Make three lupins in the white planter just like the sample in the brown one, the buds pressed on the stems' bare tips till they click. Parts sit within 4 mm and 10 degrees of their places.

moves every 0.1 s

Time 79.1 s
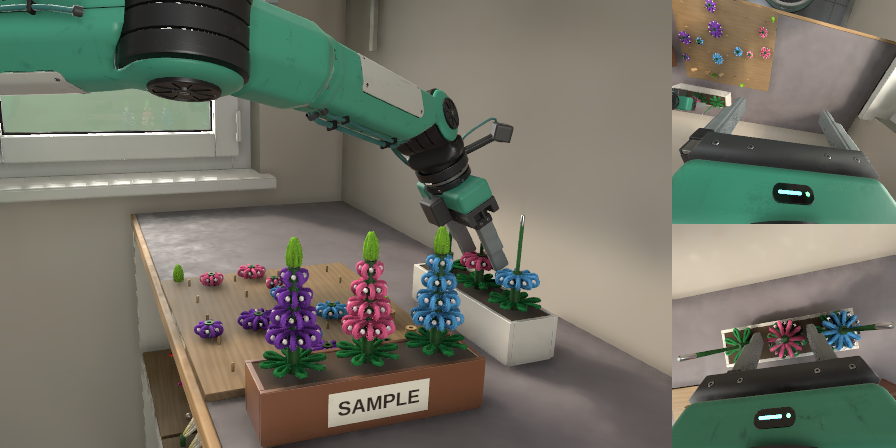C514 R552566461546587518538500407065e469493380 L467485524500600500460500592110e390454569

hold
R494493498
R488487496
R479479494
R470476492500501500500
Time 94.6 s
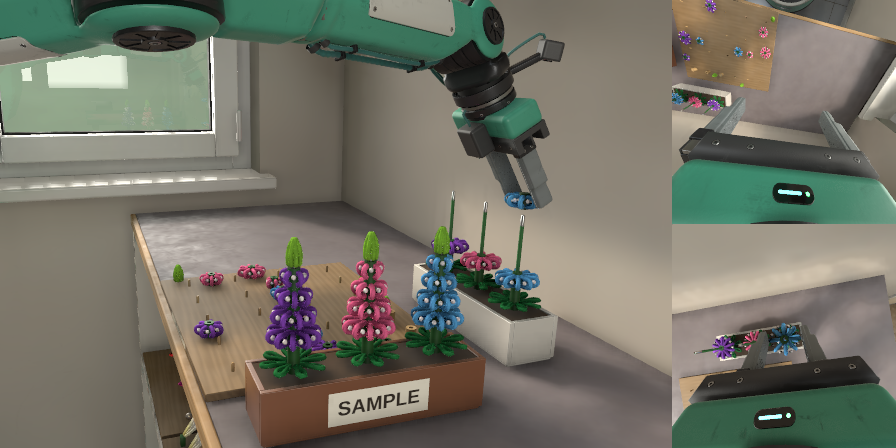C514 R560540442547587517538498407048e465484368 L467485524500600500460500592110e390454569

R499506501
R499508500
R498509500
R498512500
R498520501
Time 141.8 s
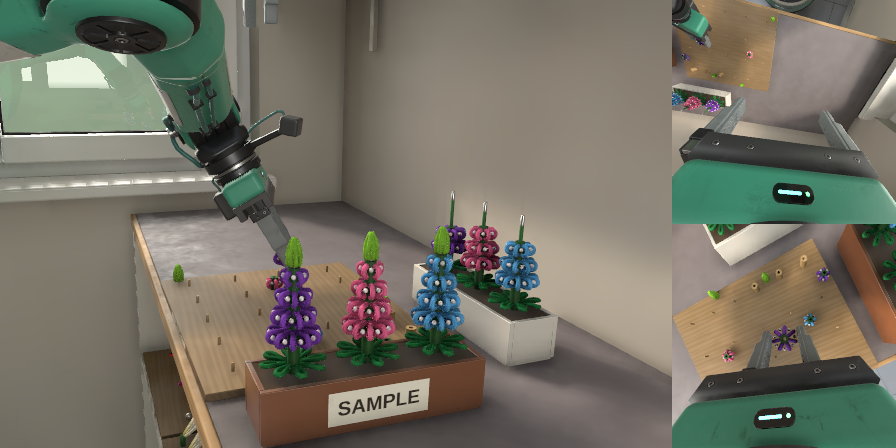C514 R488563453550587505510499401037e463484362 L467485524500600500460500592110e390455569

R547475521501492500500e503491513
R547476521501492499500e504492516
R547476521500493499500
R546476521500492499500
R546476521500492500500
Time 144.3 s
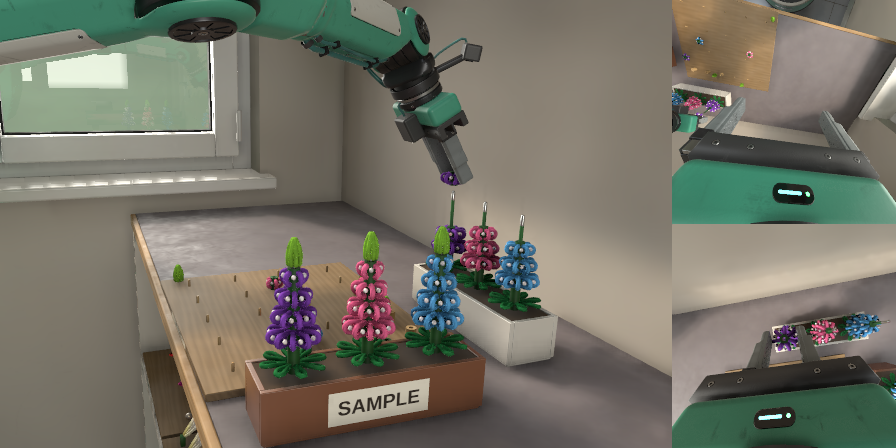C514 R544540479547586519538500407037e469481389 L467485524500600500460500592110e390454569

R499508500
R498510500
R498513500
R499522500
R499531500
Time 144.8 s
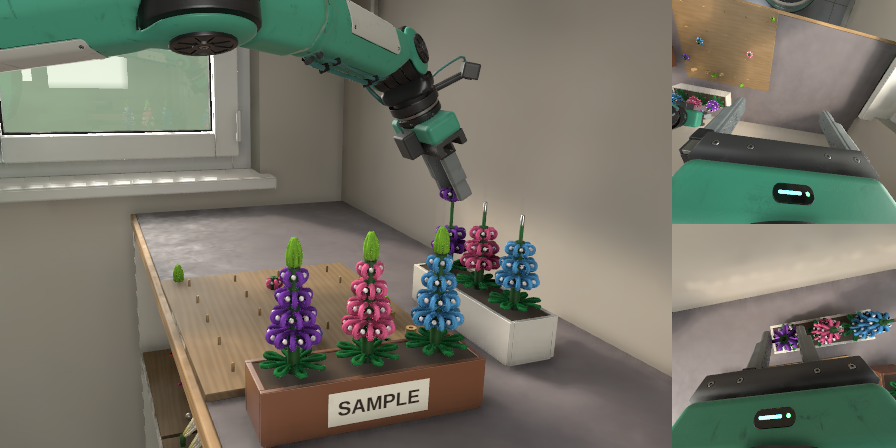C514 R544548479547586519538500407037e469485390 L467485524500600500460500592110e390454569

R499526500
R499512500500500500510
hold
R498499500
hold
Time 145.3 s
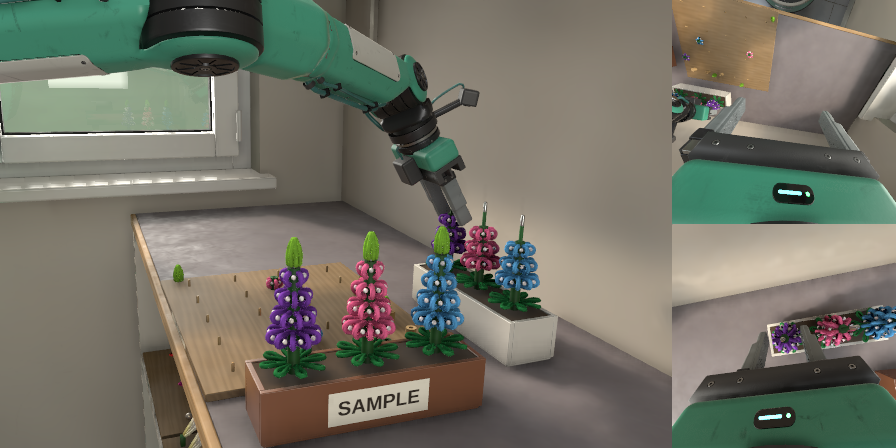C514 R544556479546587519538500407047e470488390 L467485524500600500460500592110e390454569

hold
hold
hold
R494493498
R487486496500500499492
R479477492e496484485
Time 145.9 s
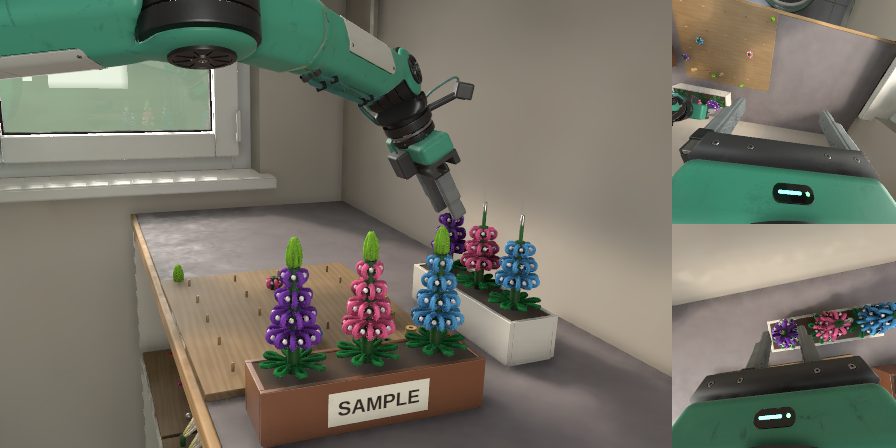C514 R542553478547586519538500407039e469487388 L467485524500600500460500592110e390454569

R471476488500500500500e494481479
R466491480
R462511473
R461524468
R461526468
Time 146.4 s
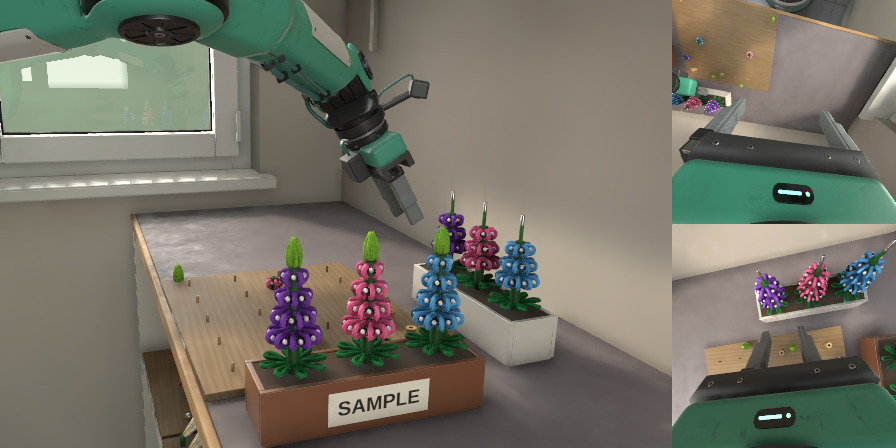C514 R523554465547586519538500407039e466483371 L467485524500600500460500592110e390454569

R461526469
R460525469e489508468
R460526468e488507470
R461525469
R462525470
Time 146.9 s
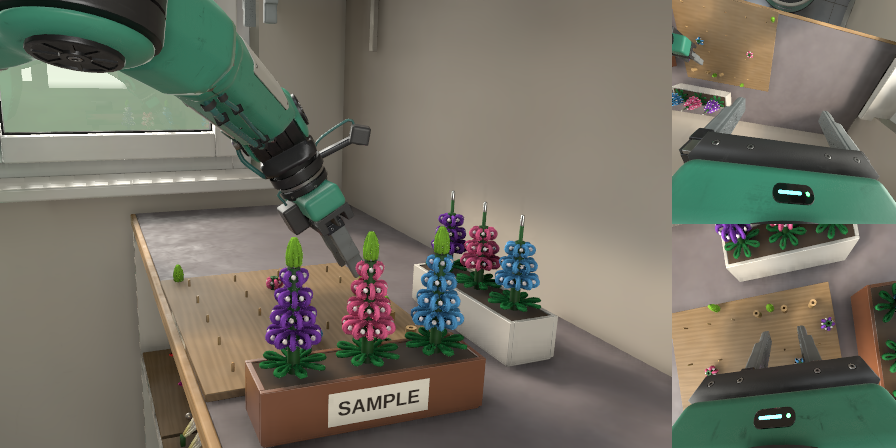C514 R504567448547586519538500407039e460487353 L467485524500600500460500592110e390455569

R464523472
R473517479
R482511487
R491505494
hold
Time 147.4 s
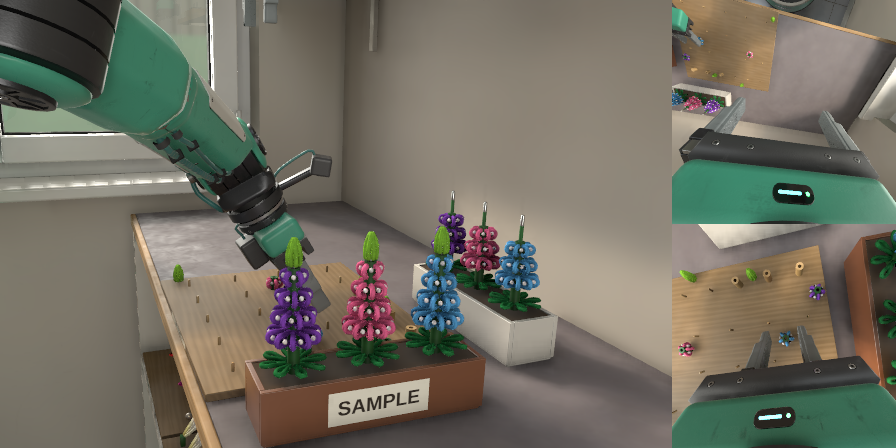C514 R494574439546586519538500407039e455493343 L467485524500600500460500592110e390455569

hold
hold
R499504501
R499510502e505503508
R499518502e506506509
R499522501e506507509
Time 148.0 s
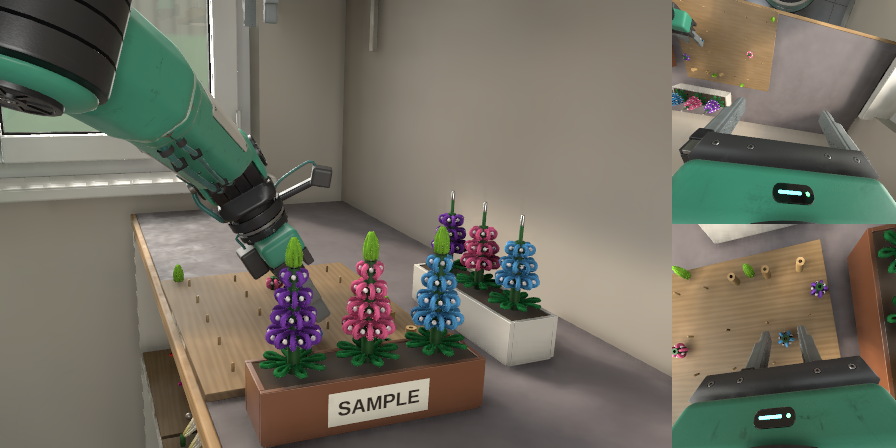C514 R494579440546587519538500407039e456494344 L467485524500600500460500592110e390455569

R499519501e505508507
R499512500
R499505500
hold
hold
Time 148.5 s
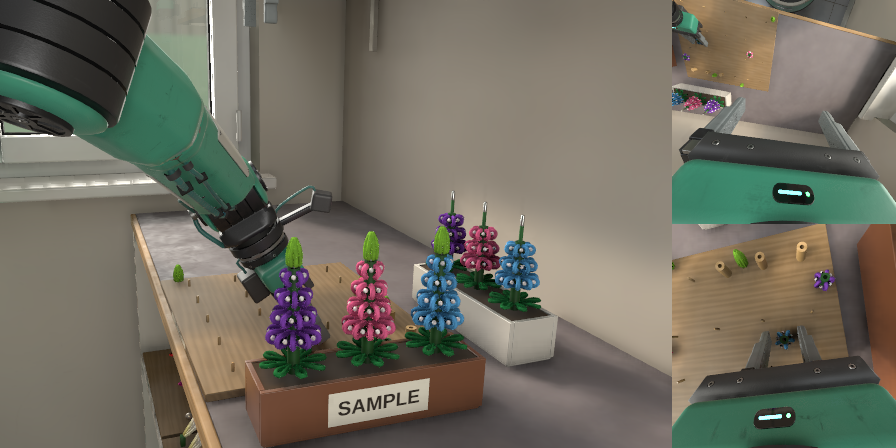C514 R494585440546587519538500407039e457497346 L467485524500600500460500592110e390454569

R499498501500500500461
hold
hold
hold
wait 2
R498491500
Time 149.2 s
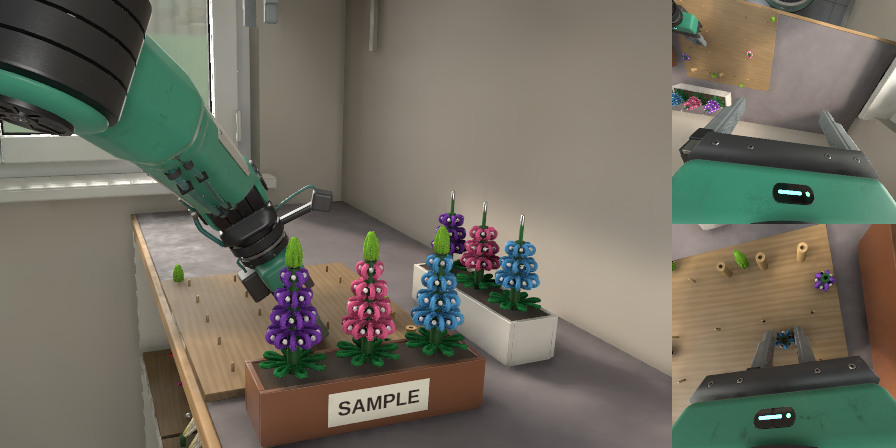C514 R494585440546587519538500407029e457497346 L467485524500600500460500592110e390454569

R500481500
R507470500
R517465500
R532464500e500482502
R543466499e503482508
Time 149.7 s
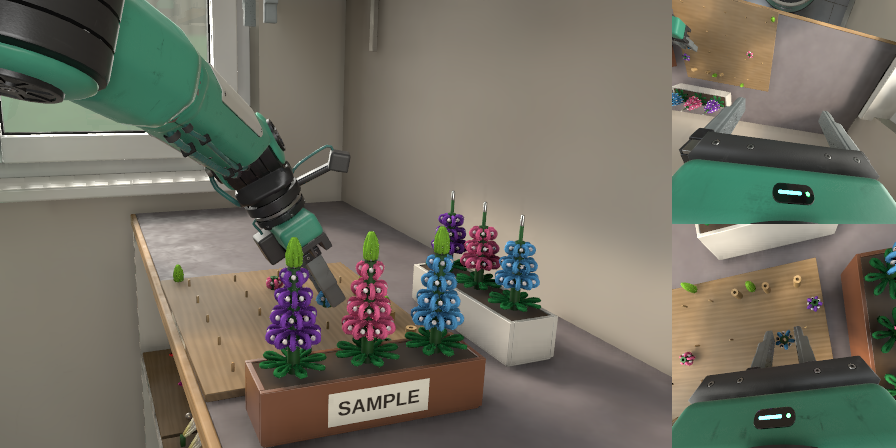C514 R501571440546587519538500407029e455491344 L467485524500600500460500592110e390455569

R548467499e505485511
R548468499e506490512
R548468499e508490516
R548467499
R548467499
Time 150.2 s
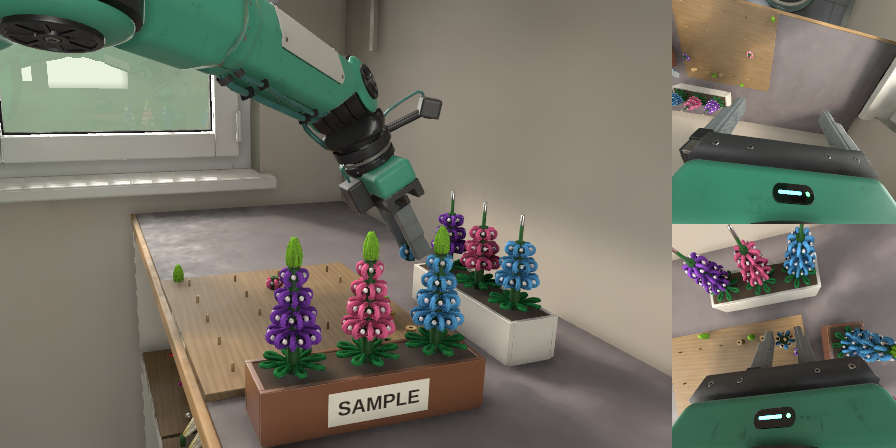C514 R528555440546587519538500407029e458484350 L467485524500600500460500592110e390454569

R548468499
R547469498
R544470498
R533476499
R521484500
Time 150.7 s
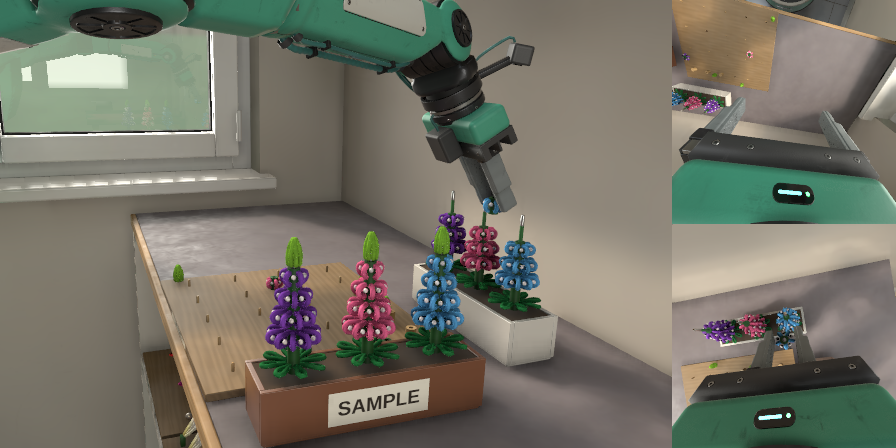C514 R551541440546587519538500407029e462482360 L467485524500600500460500592110e390454569

R510491500
R502496500500500500500
R499498500
hold
R500499501
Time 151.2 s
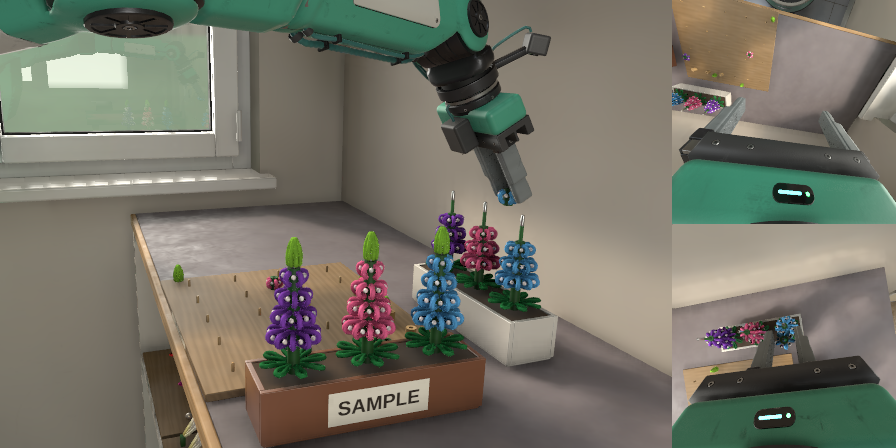C514 R554539440546587519538500407029e463482362 L467485524500600500460500592110e390454569

R506499504e505499513
R513500507
R513500507
R509502505
R503503502
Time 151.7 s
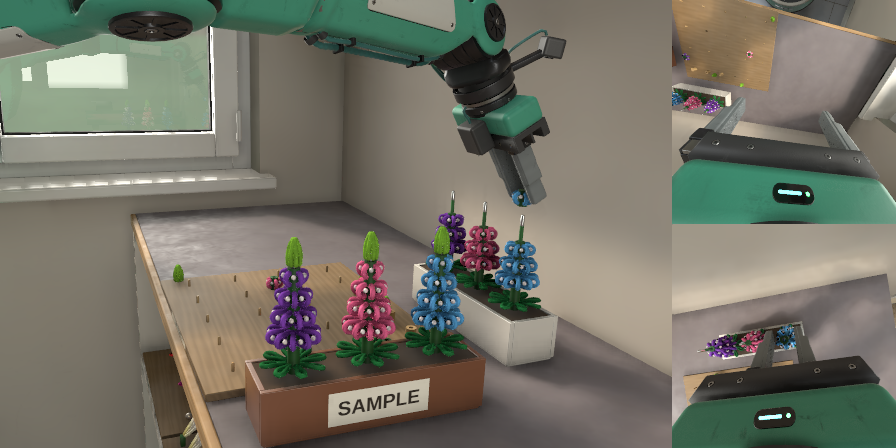C514 R560540442546587519538500407029e465482368 L467485524500600500460500592110e390454569

R500505501
R499506500
R498507501
R498509501
R498511500
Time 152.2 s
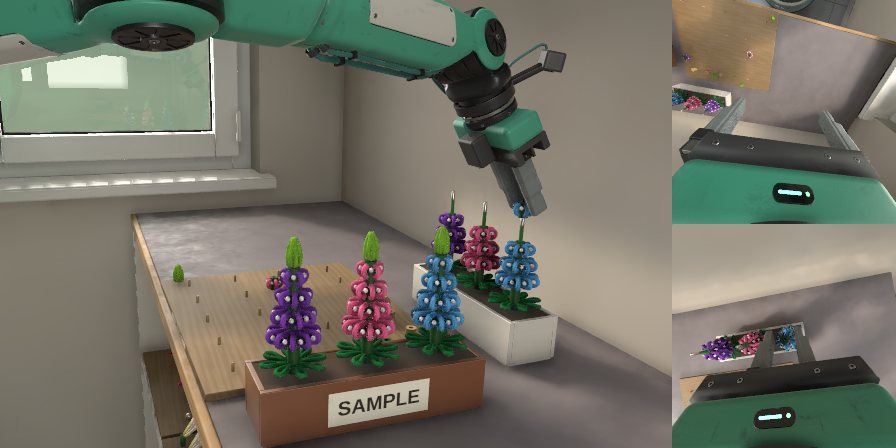C514 R560544442546587519538500407029e465484369 L467485524500600500460500592110e390454569

R498513500
R498513500
R498510501
R498506501500500500510
R498503500500500500509
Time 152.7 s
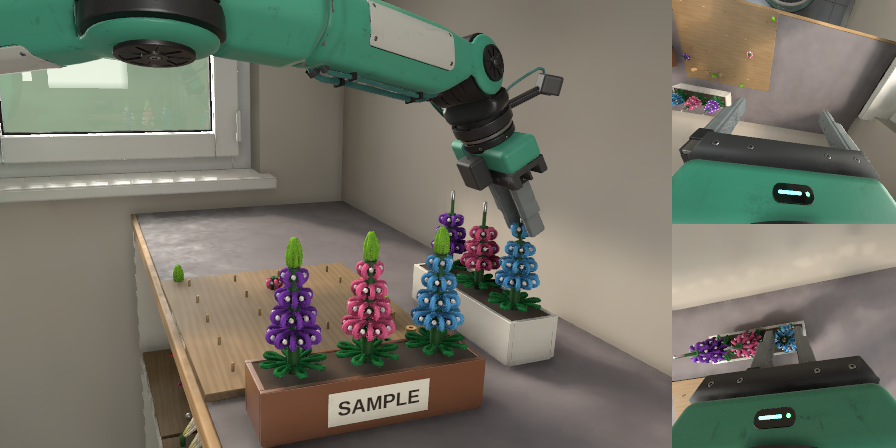C514 R560550442546587519538500407029e466487369 L467485524500600500460500592110e390454569

hold
R498499500
hold
hold
R494493499
R488486497
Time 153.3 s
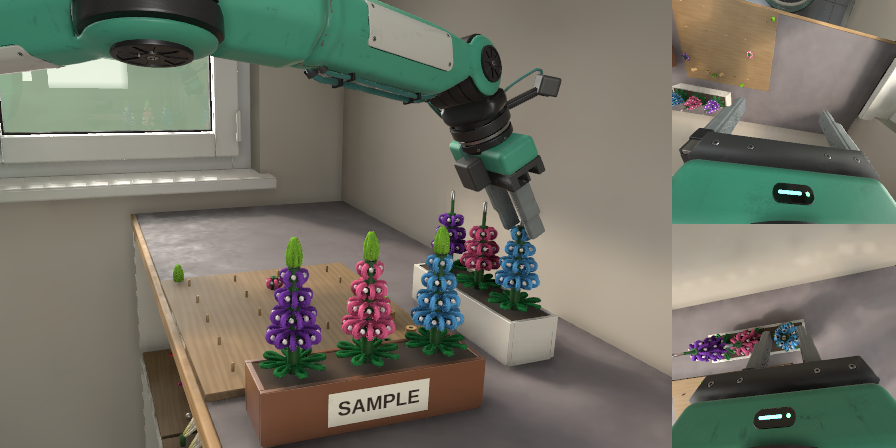C514 R558549442546587519538500407038e466487368 L468485524500600500460500592110e390454569

R478478496
R470477498
R463489508
R458504521e497493496
R457515529e500495503
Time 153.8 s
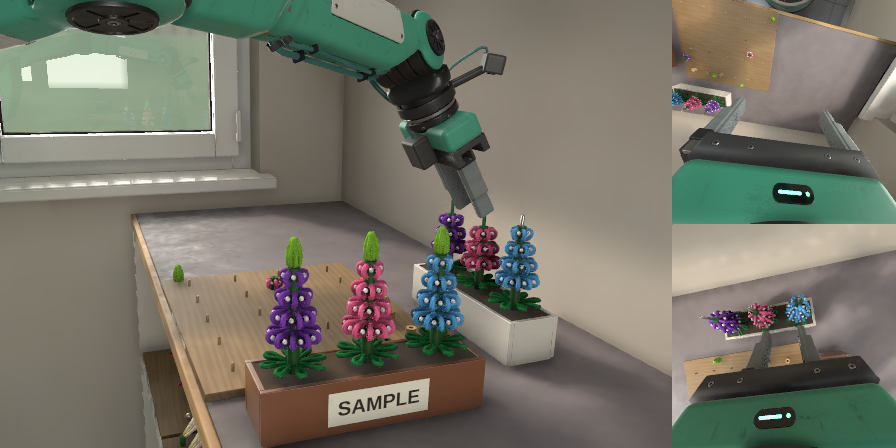C514 R541545445546587519538500407038e462481360 L467485524500600500460500592110e390454569

R457517531
R457519530
R457518530500500500500
R457518530
R457518530e507501518
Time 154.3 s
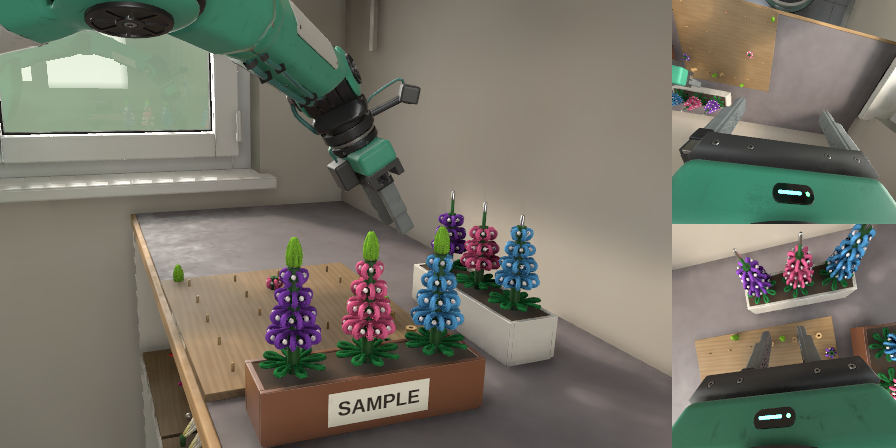C514 R519555460546587519538500407038e463481364 L467485524500600500460500592110e390454569

R457519530
R457518530
R457518530
R458518530e509506530
R457519530e509507534
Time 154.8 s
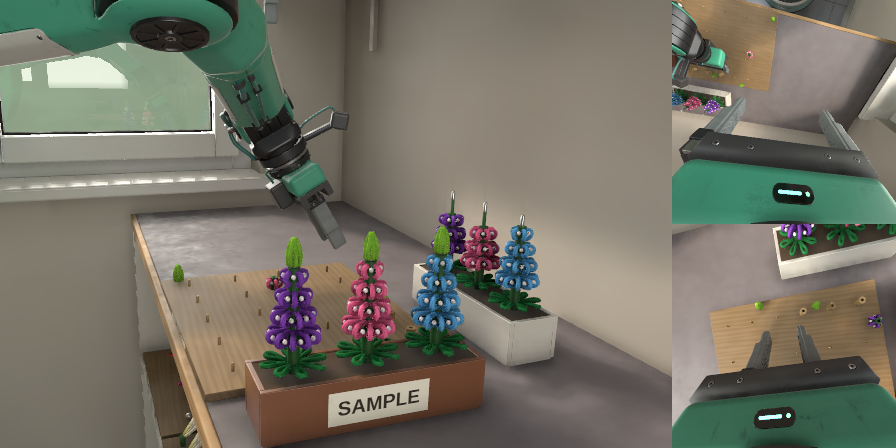C514 R499564473546587519538500407038e467483375 L467485524500600500460500592110e390454569

R457518530e508508535
R458518529
R462516527500500499500
R470513520
R480508513
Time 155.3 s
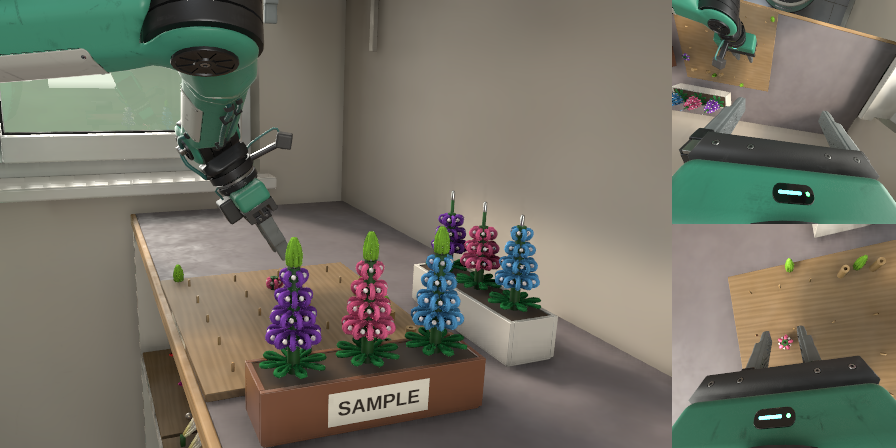C514 R478574487547586518537500407038e470488392 L467485524500600500460500592110e390455569

R490503506
hold
hold
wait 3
R500500499
hold
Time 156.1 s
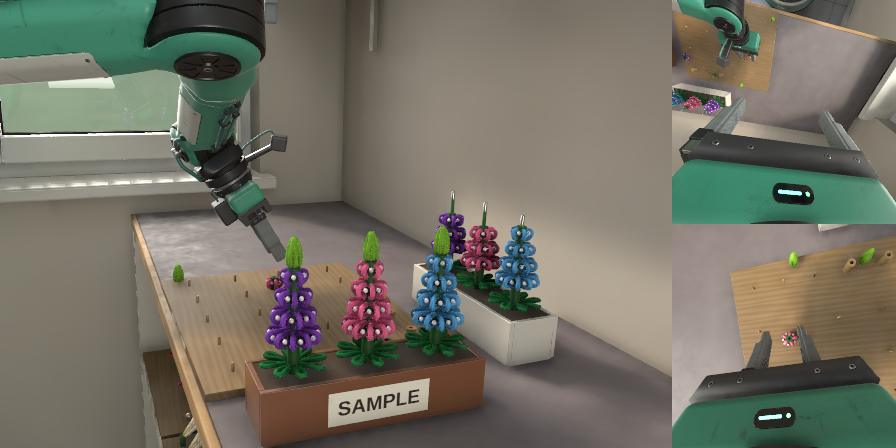C514 R477574488547586519538500407038e470489394 L467485524500600500460500592110e390455569

hold
hold
R499504498
R499511497e501505500
R499519496e501510503
R499523498e501515505
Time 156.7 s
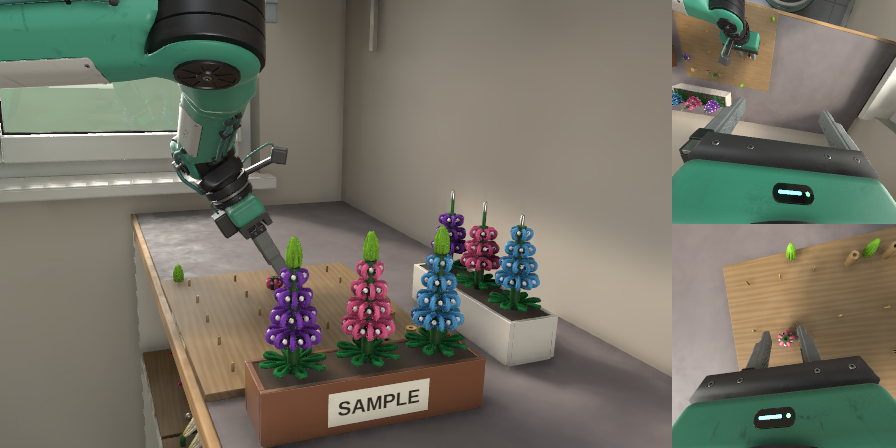C514 R477579487547587519538500407038e470491394 L467485524500600500460500592110e390454569

R499520499e501515504
R500513499e501508502
Re500504503
R498501500
hold
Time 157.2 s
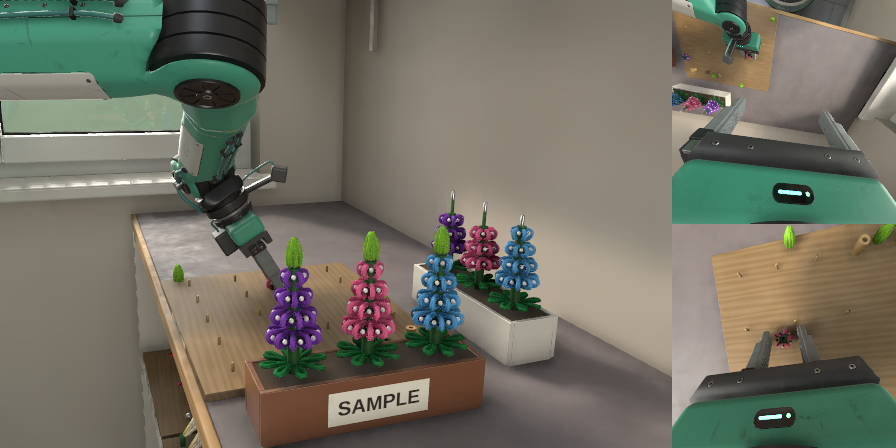C514 R477585487547587519538500407038e471496395 L467485524500600500460500592110e390455569

R500498500500500500462
hold
hold
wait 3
R499492500
R499484500
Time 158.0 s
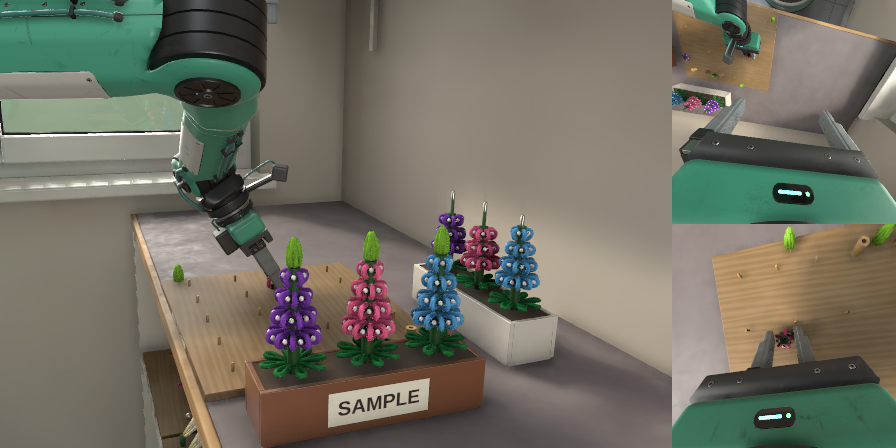C514 R477584487546587519538500407029e471495395 L467485524500600500460500592110e390455569

R503474498
R510469494
R524469488e497481480
R536473483e496483476
R543475480e495486476
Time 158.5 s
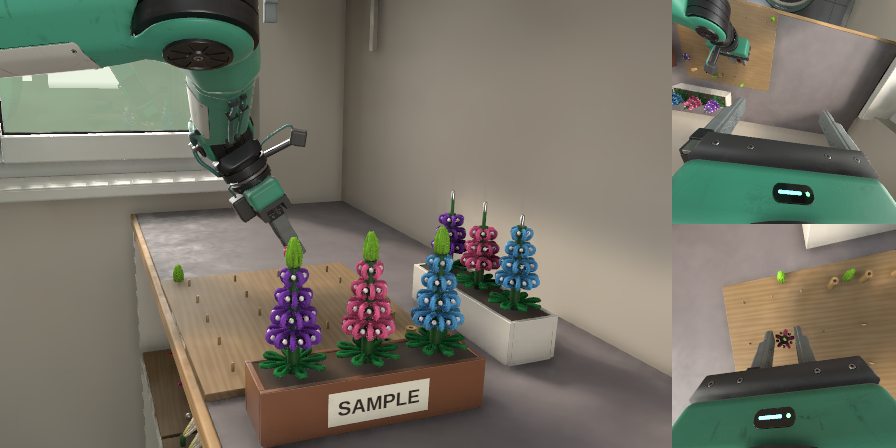C514 R487570483547587519538500407029e469486387 L467485524500600500460500592110e390454569

R543476480e495490478
R543474480e495491481
R542475480e495492483
R542476480e495494484
R542475480e496495488
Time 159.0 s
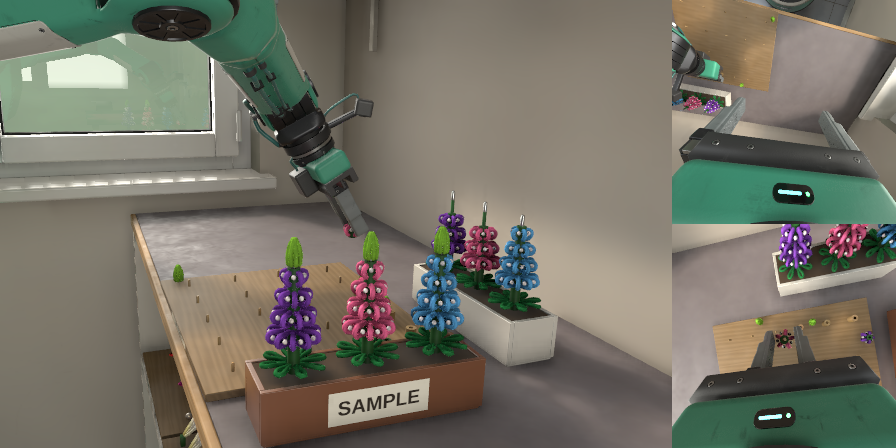C514 R510558473546587519538500407029e467481376 L467485524500600500460500592110e390455569

R542475480e497496491
R542475480e498497494
R542475480500500500500e499499497
R541475481e500498501
R540476481
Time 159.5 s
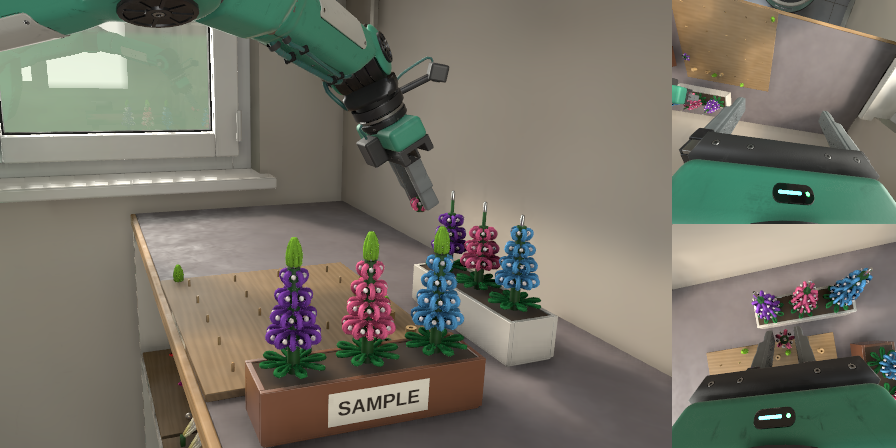C514 R533546464546587519538500407029e465479371 L467485524500600500460500592110e390454569

R537477483
R527483487
R517489492
R508494496
hold
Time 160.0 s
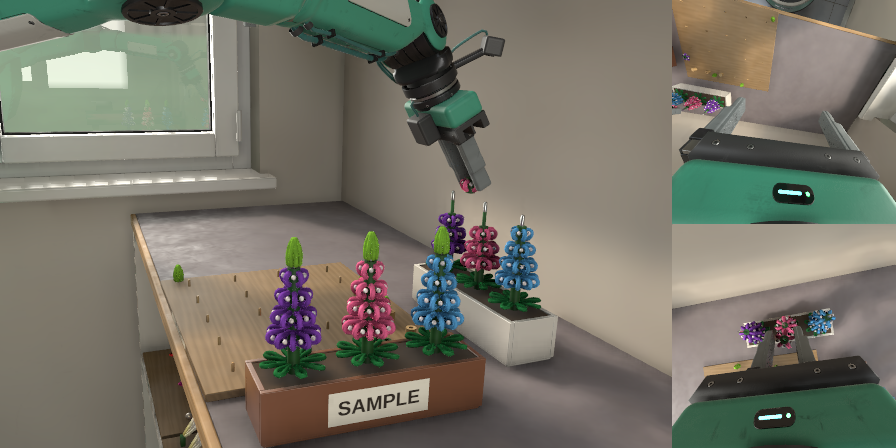C514 R546539458546587519538500407029e465479372 L467485524500600500460500592110e390454569

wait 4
R498499501
hold
R498498501
hold
hold
R506500504
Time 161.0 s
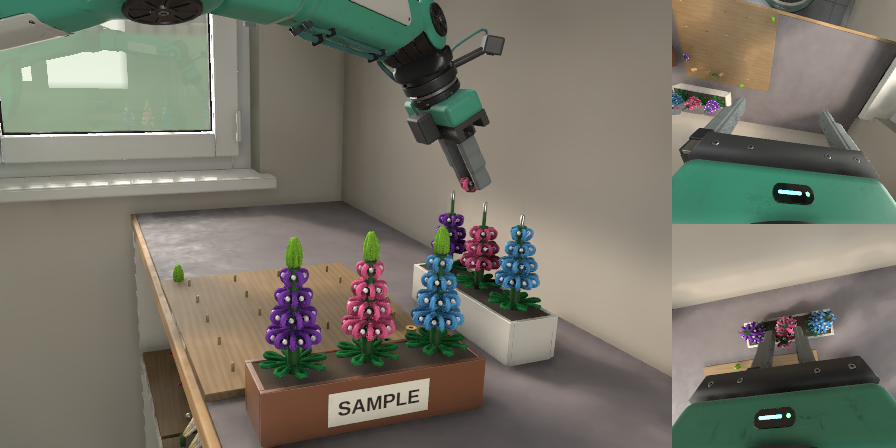C514 R546539458547586519538500407029e465479372 L467485524500600500460500592110e390454569

R514500506
R514501507
R510501504
R504503502
R500505500
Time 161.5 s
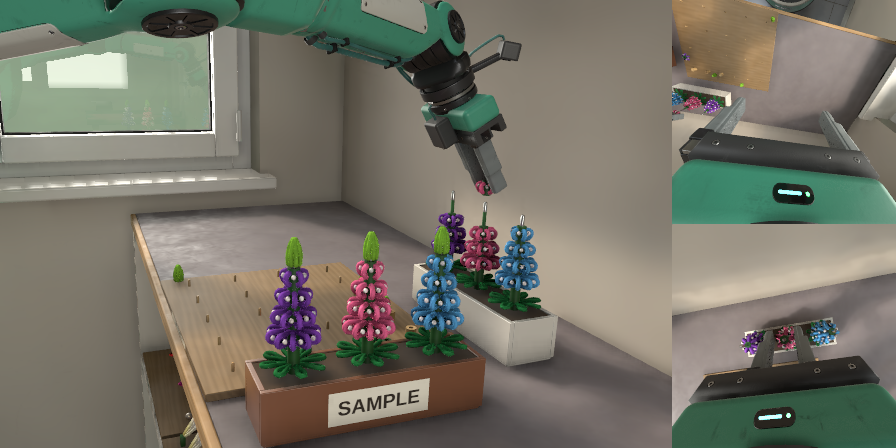C514 R552540461546587519538500407029e467481378 L467485524500600500460500592110e390454569

R498506500
R498507500
R499509500
R498511500
R498513500
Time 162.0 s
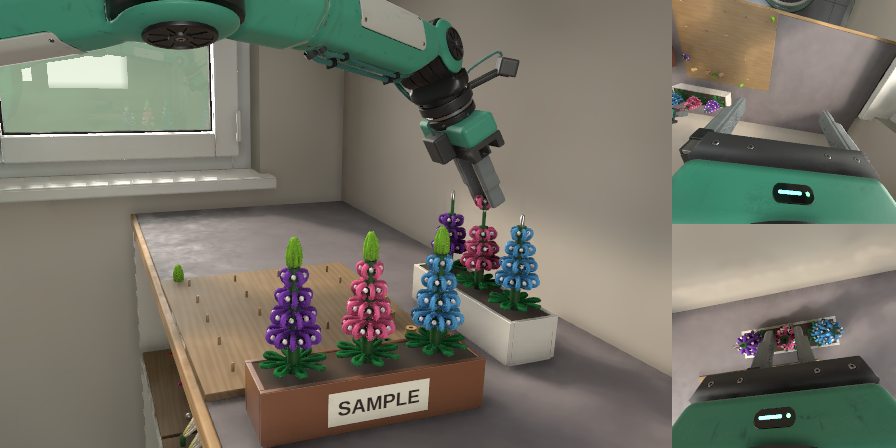C514 R552545461547586519538500407029e468483378 L467485524500600500460500592110e390454569

R498514500
R498511500
R498506501499500500510
R498502501499500500509
hold
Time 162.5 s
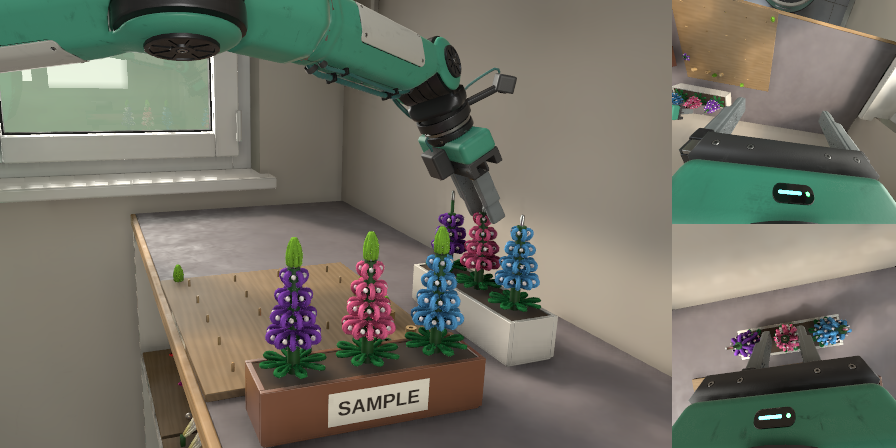C514 R552550461546587518538499407038e468485379 L467485524500600500460500592110e390454569

R499500500
hold
hold
R498498500
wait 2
R494493499
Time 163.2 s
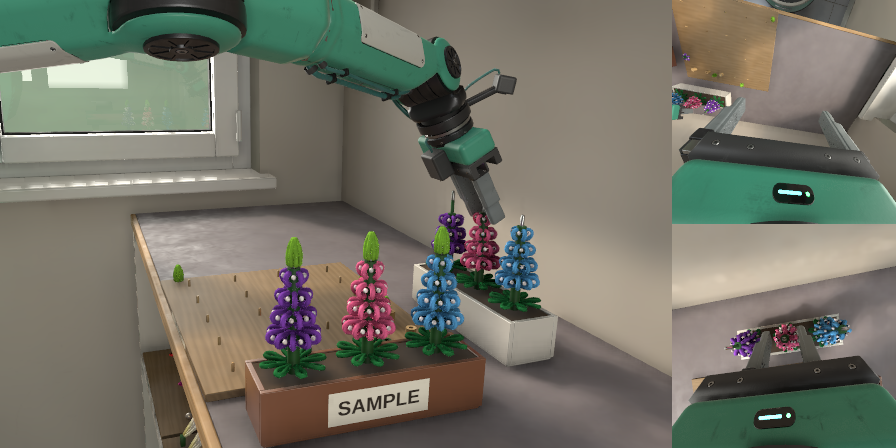C514 R552550461546587518538499407038e468485378 L467485524500600500460500592110e390454569

R488487496
R479480491
R472480486501502500500e491485477
R468498480501505500500
R468519475500509500500
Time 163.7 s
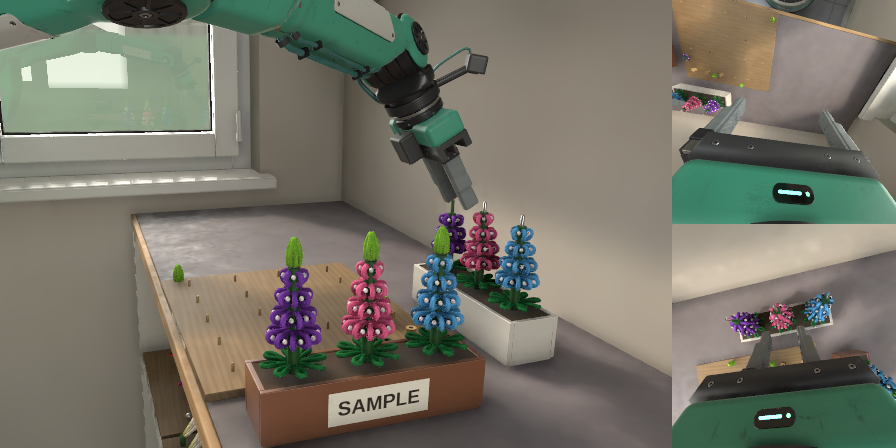C514 R539546453548586517533500406038e464480368 L467485524500600500460500592110e390454569

R469533472499511501500
R471536471500511501500
R470537471500511500500
R470535472500511500500e493511481
R471534473500510500500e494510485
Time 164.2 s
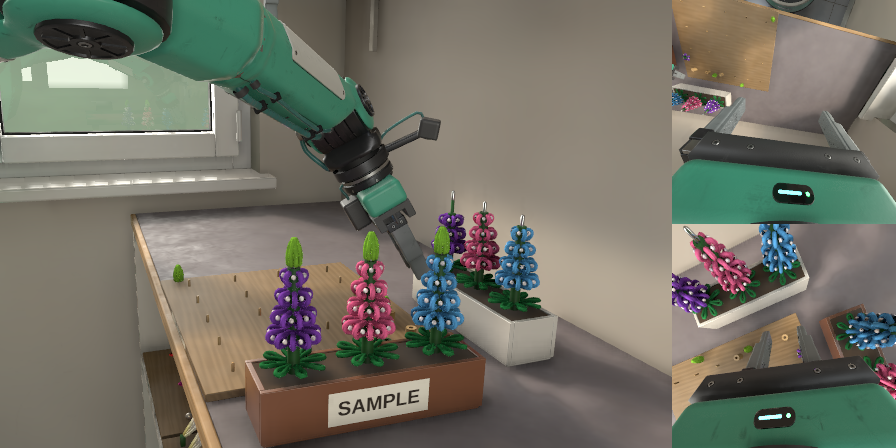C514 R525565438550587507514500401038e460485355 L467485524500600500460500592110e390454569

R473532474500510500500
R479525480500508500500
R486515487500505500500
R492506494
R497501499
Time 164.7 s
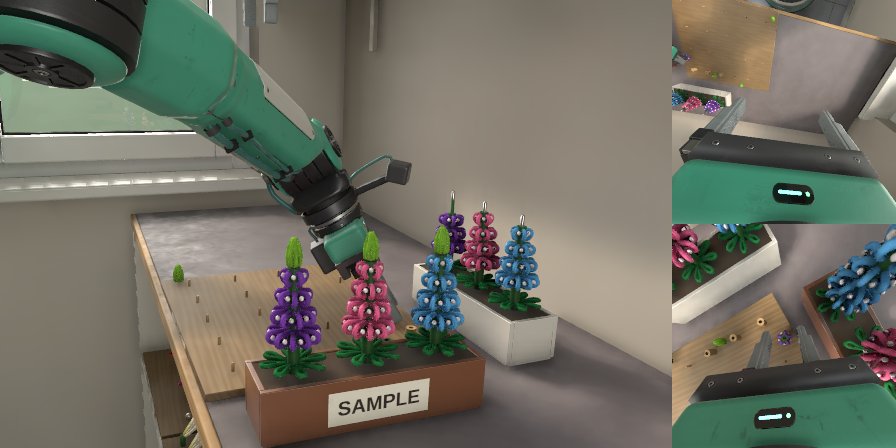C514 R518574430550586502504500400038e458490348 L467485524500600500460500592110e390455569

hold
hold
R499504502
R499510503
R499518503
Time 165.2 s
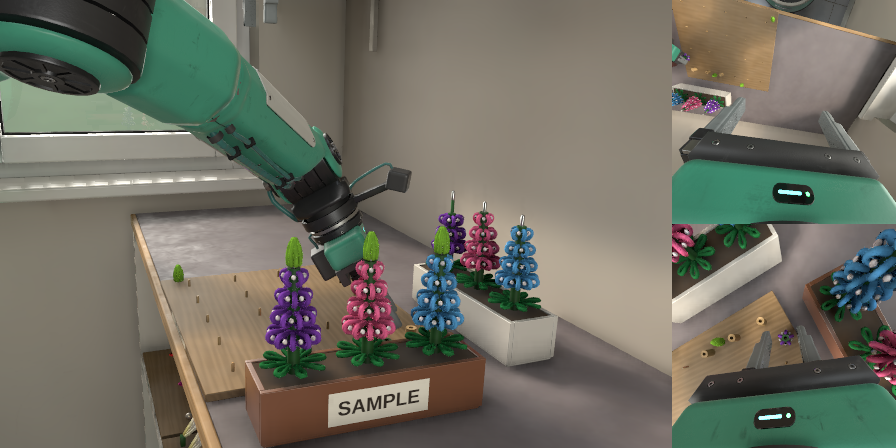C514 R518577430550587502504500400038e458491349 L467485524500600500460500592110e390455569

R500522502
R499519501
R499512500
R499505500
hold
